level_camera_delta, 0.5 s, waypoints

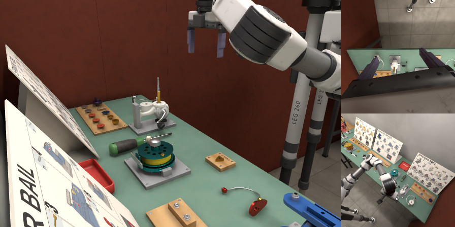R 109 145 870, -1 100 1, 68 1 -73, 110. Base. Camera 377, -1 38 92, 100 2 0

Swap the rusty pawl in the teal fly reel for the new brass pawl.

R450510400499519500469 B500500500
